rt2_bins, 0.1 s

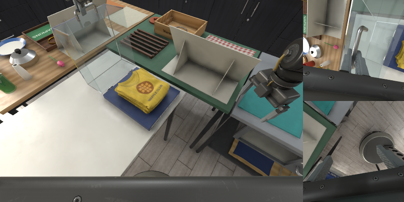R 387 -363 201, 0 0 -100, -97 -25 0, 108. L 722 274 366, 40 21 -89, -56 -72 -42, 10. Base. Head 0 56. Camera 122 1 619, 56 0 -83, 0 -100 0

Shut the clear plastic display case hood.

0 128 128 128 128 128 128 5 123 121 130 127 129 128 239 128 128 128 128 128
